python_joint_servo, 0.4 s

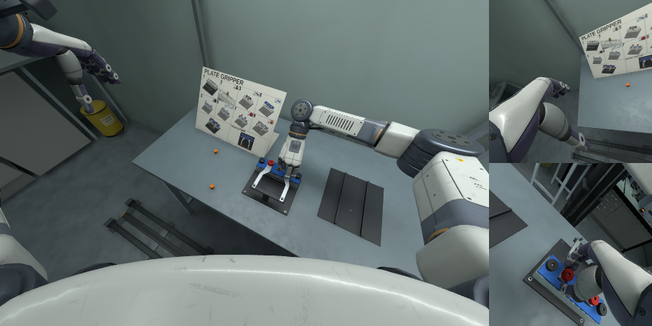R joints 74 36 -88 83 111 -96 -116, 468 -172 93, 0 0 -100, -95 31 0, 31, tips 15 24 124, 24 70 125, 6 69 125, -10 40 66, -22 39 59. L joints 64 60 -18 119 71 -112 37, 472 337 413, 0 0 -100, -100 0 0, 96, tips 15 12 123, 21 -106 124, 4 -106 125, -13 -107 122, -28 -104 102. Torso joints 776. Camera 122 1 627, 58 1 -82, 1 -100 0
right.servo_j([1.283, 0.632, -1.542, 1.448, 1.939, -1.680, -2.017])
right.gripper.move(0.031)
right.move_thumb(0.015, 0.024, 0.124)
right.move_index(0.024, 0.070, 0.125)
right.move_middle(0.006, 0.069, 0.125)
right.move_ring(-0.010, 0.040, 0.066)
right.move_little(-0.022, 0.039, 0.059)
left.servo_j([1.112, 1.044, -0.321, 2.073, 1.235, -1.958, 0.644])
left.gripper.move(0.096)
left.move_thumb(0.015, 0.012, 0.123)
left.move_index(0.021, -0.106, 0.124)
left.move_middle(0.004, -0.106, 0.125)
left.move_ring(-0.013, -0.107, 0.122)
left.move_little(-0.028, -0.104, 0.102)
torso.move(0.776)

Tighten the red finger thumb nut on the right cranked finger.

right.servo_j([1.284, 0.632, -1.542, 1.448, 1.938, -1.679, -2.015])
right.gripper.move(0.021)
right.move_thumb(0.015, 0.029, 0.124)
right.move_index(0.024, 0.064, 0.125)
right.move_middle(0.006, 0.065, 0.125)
right.move_ring(-0.010, 0.040, 0.065)
right.move_little(-0.021, 0.040, 0.059)
